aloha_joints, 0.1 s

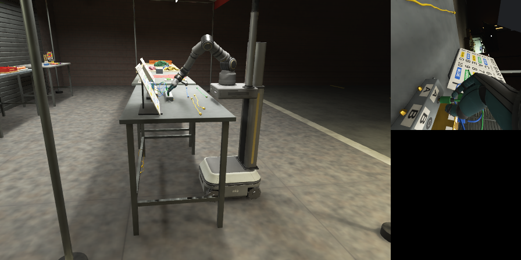R joints -35 51 -52 120 -57 -72 -1, 522 23 889, 62 -4 -79, 24 96 13, 9, tips 12 24 104, 13 55 105, 6 37 57. Torso joints 577. Base. Camera 621 1943 1203, -15 -94 -31, -99 15 2
[-0.613, 0.884, -0.906, 2.100, -0.996, -1.263, -0.025, 0.12, 0.012, 0.024, 0.104, 0.013, 0.055, 0.105, 0.006, 0.037, 0.057, 0.577, 0.000, 0.000, 0.000]

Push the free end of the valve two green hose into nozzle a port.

[-0.595, 0.883, -0.902, 2.089, -1.014, -1.281, -0.001, 0.12, 0.012, 0.023, 0.104, 0.013, 0.054, 0.105, 0.005, 0.038, 0.060, 0.577, 0.000, 0.000, 0.000]
